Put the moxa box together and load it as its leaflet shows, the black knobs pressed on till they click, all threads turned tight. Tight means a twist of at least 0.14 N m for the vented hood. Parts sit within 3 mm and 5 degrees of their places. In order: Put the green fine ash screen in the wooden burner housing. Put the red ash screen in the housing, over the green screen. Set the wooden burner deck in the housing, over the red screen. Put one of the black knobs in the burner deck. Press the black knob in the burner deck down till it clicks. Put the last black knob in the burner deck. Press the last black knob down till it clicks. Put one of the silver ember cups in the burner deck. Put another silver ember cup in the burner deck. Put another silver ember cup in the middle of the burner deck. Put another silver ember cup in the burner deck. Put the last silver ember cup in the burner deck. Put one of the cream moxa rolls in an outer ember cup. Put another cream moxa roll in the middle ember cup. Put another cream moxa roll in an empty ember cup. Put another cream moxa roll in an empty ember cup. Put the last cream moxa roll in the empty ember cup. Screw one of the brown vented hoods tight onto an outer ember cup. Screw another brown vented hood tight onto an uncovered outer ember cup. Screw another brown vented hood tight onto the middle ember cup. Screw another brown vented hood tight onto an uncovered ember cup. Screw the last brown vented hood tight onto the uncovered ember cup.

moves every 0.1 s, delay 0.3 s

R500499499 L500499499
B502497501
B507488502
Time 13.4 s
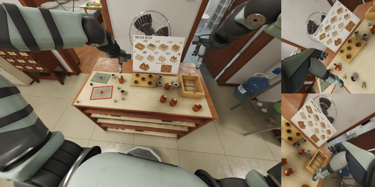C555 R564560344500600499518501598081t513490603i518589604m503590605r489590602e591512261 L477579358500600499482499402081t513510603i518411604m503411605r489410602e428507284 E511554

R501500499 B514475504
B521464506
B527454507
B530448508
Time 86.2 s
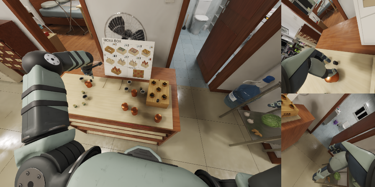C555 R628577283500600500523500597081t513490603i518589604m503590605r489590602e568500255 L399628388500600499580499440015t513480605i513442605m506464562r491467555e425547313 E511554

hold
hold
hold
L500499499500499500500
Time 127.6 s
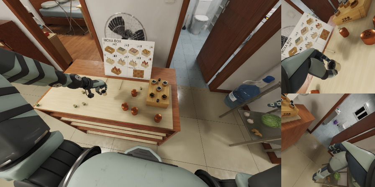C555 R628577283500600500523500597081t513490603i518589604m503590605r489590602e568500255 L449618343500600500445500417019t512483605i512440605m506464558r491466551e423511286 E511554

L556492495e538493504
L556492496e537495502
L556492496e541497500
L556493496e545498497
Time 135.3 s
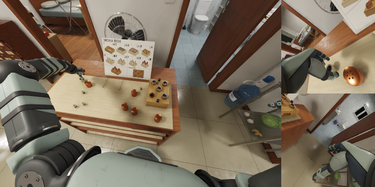C555 R628577283500600500523500597081t513490603i518589604m503590605r489590602e569500255 L382629389500600499525499403029t513490605i512432605m506464562r491466555e407550304 E511554

hold
L501498499500500500500
hold
L501499499
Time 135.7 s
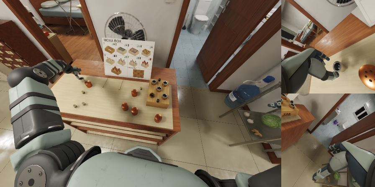C555 R628577283500600500523500597081t513490603i518589604m503590605r489590602e569500255 L377630390500600500528500404029t513490605i512432605m506464562r491466555e407553305 E511554

L501501499
L501507499
L501514499
L500517499
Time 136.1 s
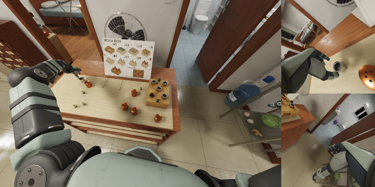C555 R628577283500600500523500597081t513490603i518589604m503590605r489590602e569500255 L377630391500600500528500404029t513490605i512432605m506464562r491466555e408553305 E511554

L500515499
L500508499
hold
hold
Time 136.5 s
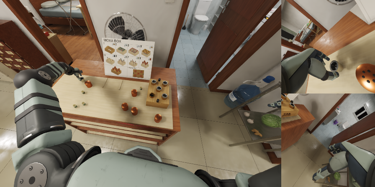C555 R628577283500600500523500597081t513490603i518589604m503590605r489590602e569500255 L377636391500600499528500404029t513490605i512432605m506464562r491466555e408558306 E511554

hold
L501499498
hold
L501499498
L502498498
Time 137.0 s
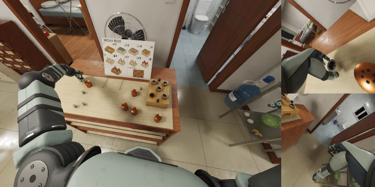C555 R628577283500600500523500597081t513490603i518589604m503590605r489590602e569500255 L377637391500600500528500404029t513490605i512432605m506464562r491466555e408559307 E511554

hold
hold
hold
hold
L501499498
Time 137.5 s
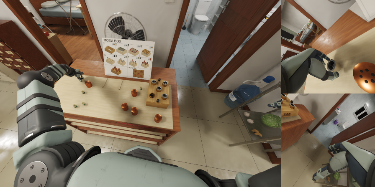C555 R628577283500600500523500597081t513490603i518589604m503590605r489590602e569500255 L377637391500600500528500404029t513490605i512432605m506464562r491466555e408558306 E511554

L503499498
hold
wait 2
Lt500497500i501503500
Lt500495500i501505500
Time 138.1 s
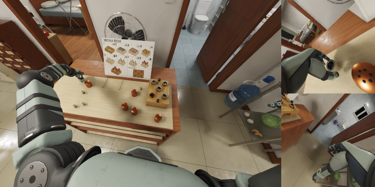C555 R628577283500600500523500597081t513490603i518589604m503590605r489590602e569500255 L378637390500600500528500404029t513490605i512432605m506464562r491466555e408558306 E511554

Li500505500
Lt500495500i500505500
Lt500495500i500505500
Li500506500
Lt500498499i500503499
Lt500496499i500505499m500500498r500500498
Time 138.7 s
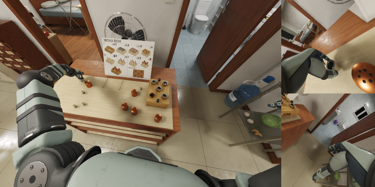C555 R628577283500600500523500597081t513490603i518589604m503590605r489590602e569500255 L378637390500600500528500404021t513484605i513438606m506464562r491466555e408558306 E511554

L501493498i501504499
L503482497t500494499i501505499m500500497r500500497
L510470495
L523463491500503500500
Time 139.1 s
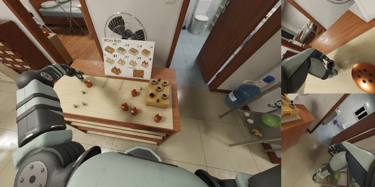C555 R628577283500600500523500597081t513490603i518589604m503590605r489590602e569500255 L378637390500600500528500404019t513484605i512440605m506464561r491466554e408557306 E511554

L536465487500505500500m500500498r500499499
L546476483500506500500
L551487481500507500500e503471487
L552493481500508500500
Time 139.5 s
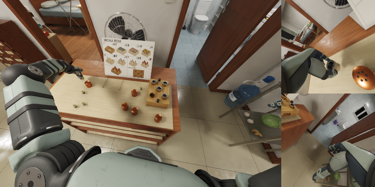C555 R628577283500600500523500597081t513490603i518589604m503590605r489590602e569500255 L384625388500600500525500403019t513483604i513440605m506464559r491466552e408542302 E511554

L553494481500508500500
L553495481499507500500
L553495481499507500500
L552495481500507500500
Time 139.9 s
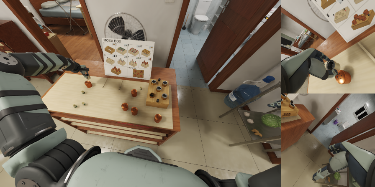C555 R628577283500600500523500597081t513490603i518589604m503590605r489590602e569500255 L404620381500600501515501401019t513483604i513440605m506464557r491466551e410531297 E511554

L553495480500507499500
L552495481500508499500
L552495481500508500500
L552495481500507500500e519490503
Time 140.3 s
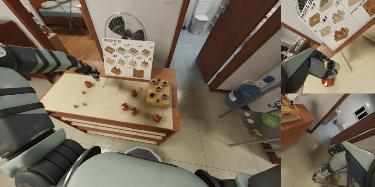C555 R628577283500600500523500597081t513490603i518589604m503590605r489590602e568500255 L426618373499600500505500400019t513483604i513440605m506464557r491465551e415524295 E511554

L553495481500507500500
L552495481499507500500
L552495481499508499500
L552495481500508499500
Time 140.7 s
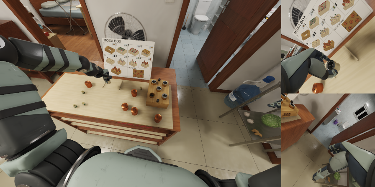C555 R628577283500600500523500597081t513490603i518589604m503590605r489590602e568500255 L448617366500600500495500400019t513483604i513440605m506464557r491465551e423519296 E511554

L552495481500507500500
L552495481500507500500
L552495481500507500500
L552495481500507499500
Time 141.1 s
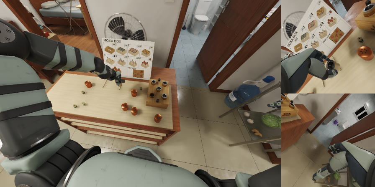C555 R628577283500600500523500597081t513490603i518589604m503590605r489590602e568500255 L470615358500600500484500401019t513483604i513440605m506464557r491465551e436515297 E511554

L551495481500507499500
L551495481500508500500
L551495481500508500500
L551495481500507500500e532502497
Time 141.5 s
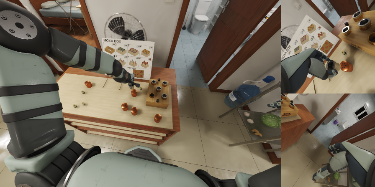C555 R628577283500600500523500597081t513490603i518589604m503590605r489590602e568500255 L492613351500600500474500403019t513483604i513440605m506464557r491465551e450513296 E511554

L545495483500506499500
L534497486500505499500
L521498491500504500500
L509498496
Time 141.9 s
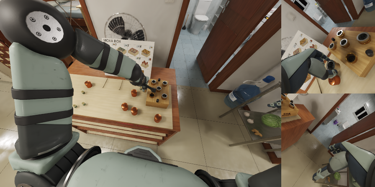C555 R628577283500600500523500597081t513490603i518589604m503590605r489590602e568500255 L513612343500600500464500407019t513483604i513440605m506464557r491465551e463513295 E511554

hold
L498499499
hold
L499502499
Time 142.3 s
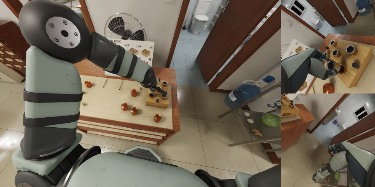C555 R628577283500600500523500597081t513490603i518589604m503590605r489590602e568500255 L521611340499600500460499408019t513483604i513440605m506464557r491465551e467513294 E511554

L499509500
L498514501500500501500t501495499
L498516501500500502500
L499516500
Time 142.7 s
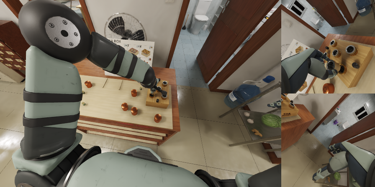C555 R628577283500600500523500597081t513490603i518589604m503590605r489590602e568500255 L521612340500600500460500408019t513483604i513440605m506464557r491465551e467514294 E511554

L499515499
L499514499
L498513499
L498511499
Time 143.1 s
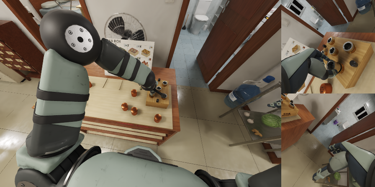C555 R628577283500600500523500597081t513490603i518589604m503590605r489590602e568500255 L521619341498600499460498408019t513483604i513440605m506464557r491465551e470518297 E511554

L499505499
hold
hold
hold
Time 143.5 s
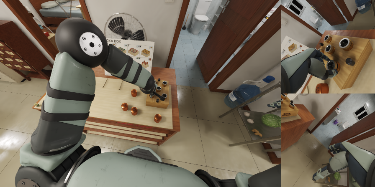C555 R628577283500600500523500597081t513490603i518589604m503590605r489590602e568500255 L521624341498600499460499408019t513483604i513440605m506464557r491465551e472520299 E511554

hold
hold
L497500500
hold
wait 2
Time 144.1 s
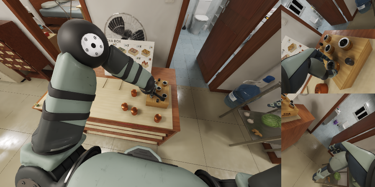C555 R628577283500600500523500597081t513490603i518589604m503590605r489590602e568500255 L521624341498600500460499408019t513483604i513440605m506464557r491465551e472520299 E511554

Lt500497500i500503500
L499499499t500499500i500501500
Lt500501500i500499500
L498499499
Lt500501500i500499500
L499496499t500502500i500499500
L499487499t500505500i500495500
L497479502i500495500m500500502r500500502
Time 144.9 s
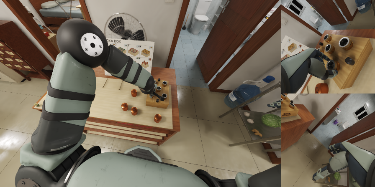C555 R628577283500600500523500597081t513490603i518589604m503590605r489590602e568500255 L520624341498600499460499408021t513484604i513438605m506464557r491465551e471520299 E511554

L487480515500503499500m500500504r500501503
L477487530501505498500
L470501540501507498500m499500503r500500502
L468514542500508499500
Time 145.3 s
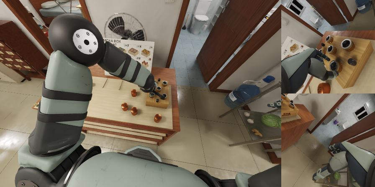C555 R628577283500600500523500597081t513490603i518589604m503590605r489590602e568500255 L520618342498600500459499409027t513488604i513433605m506464558r491466552e467517297 E511554

L470524540499508500500t499500500m500500501r500500501
L474526536500506500500
L481524525501504500500
L488519515501503500500
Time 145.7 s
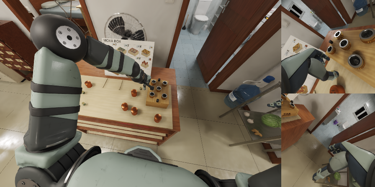C555 R628577283500600500523500597081t513490603i518589604m503590605r489590602e568500255 L508620358500600500450500413028t513489604i513433605m505464562r491466555e456523306 E511554

L494511506
hold
hold
hold
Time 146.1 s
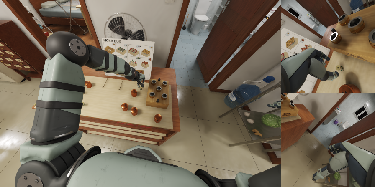C555 R628577282500600500523500597081t513490603i518589604m503590605r489590602e568500255 L501630368499600500445500417028t512489604i513433605m505464562r492466555e453531311 E511554

L499499499
L499501499t500498500i500502500
L499510499t500495500i500505500
L499519499i500505500
L500522499t500495500i500505500
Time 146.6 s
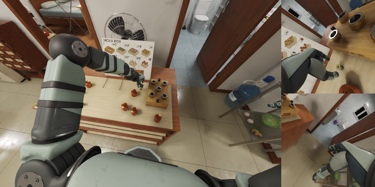C555 R628577283500600500523500597081t513490603i518589604m503590605r489590602e568500255 L501630368500600500445500417028t512489604i513433605m505464562r492466555e453531311 E511554

L500520500t500496500i500504500
L499511500500500499500t500496500
L498503499i500505499m500500499r500500499
Lt500500501i500501500m500500501r500500501
